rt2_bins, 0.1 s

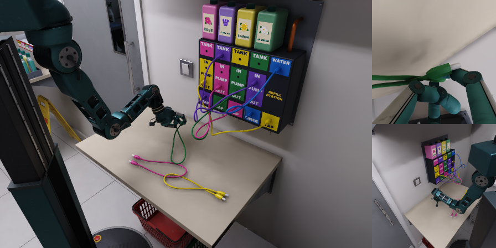R 477 270 971, 71 23 -67, 39 66 64, 23, tips 0 29 106, 14 8 151, -12 7 149. Base. Camera 338 -815 1713, 12 82 -56, 99 -16 -2

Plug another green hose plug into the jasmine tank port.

0 128 123 150 121 103 128 241 128 128 128 128 128 128 128 128 128 128 128 128
